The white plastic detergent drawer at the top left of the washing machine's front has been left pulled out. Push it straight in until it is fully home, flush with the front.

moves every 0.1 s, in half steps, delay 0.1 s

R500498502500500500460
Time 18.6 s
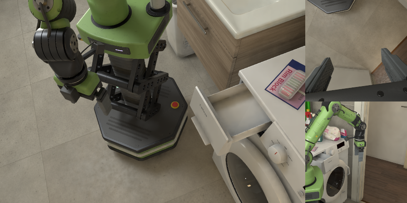C559 R445649339500600500592500460094e445554394

R510498502502504499460
R526500502505508495460
R547504503509514490460
R565508503514522485460
R578508502517526481460
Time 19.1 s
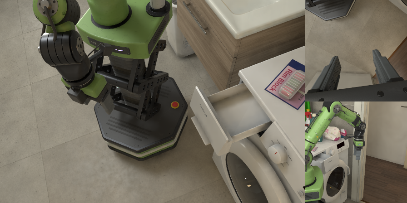C559 R452650339505600505588498453056e445556392

R582510501517526481460
R580512503517526481460
R582512503517526481500
R580514503517526481500
R580516501515526481500
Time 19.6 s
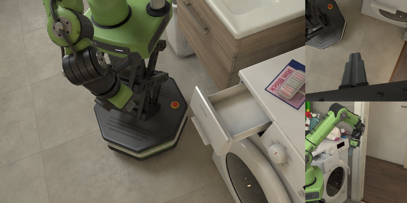C559 R474653339523596517574494433000e443563384

R580518503515528479500
R578518502515528479500
R578520502517526481500
R578522502517526481500
R578526502517526481500
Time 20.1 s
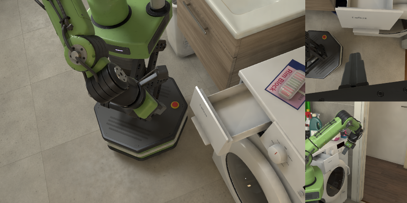C559 R494659339543587523555495416000e440574375

R574530501515526481500
R563528503512524482500
R547522501510520486500
R528514503506512491500
hold
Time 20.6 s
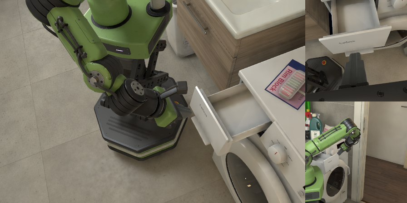C559 R511666339559577523536500407000e439586369

R501500502
hold
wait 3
R497494505
hold
hold
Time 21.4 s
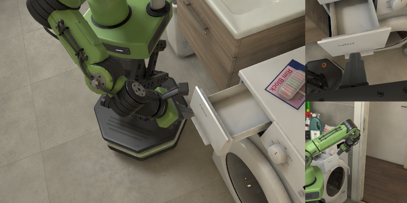C559 R511666339560577523535500406000e439588368

hold
R501520504
R502542507
R504566507
R508580508
R514586512
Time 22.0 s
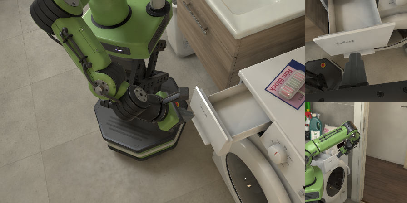C559 R512674340560577523535500406000e440592366

R520578513
R527560515
R537542517
R539520518
R539504518
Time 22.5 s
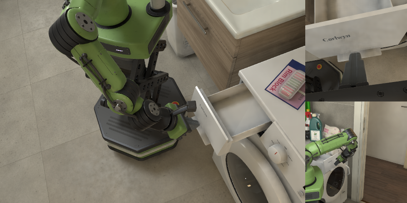C559 R518693343560577523536500407000e446605362

R543496519
R548496522
R556496526
R561496527
R567496529
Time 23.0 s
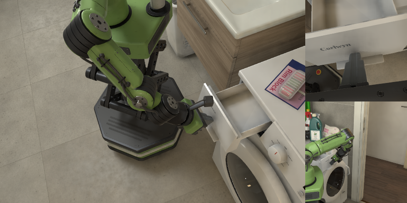C559 R530694347560577523535500406000e454606362

R567496529
R563496528
R557496526
R552496523
R542498521
